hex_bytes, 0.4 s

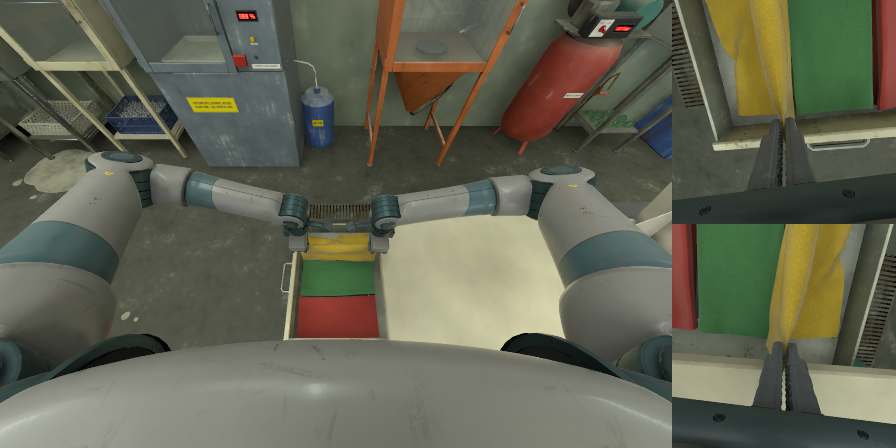R 125 714 350, 0 99 12, 1 -12 99, 5. L -108 714 353, 0 99 12, -1 12 -99, 5. Base. Head 0 58. Camera 1562, 0 85 53, 100 0 0

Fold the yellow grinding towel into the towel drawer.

7FC7F6815800800800FFF7FE804809800800800F7A800800800800800
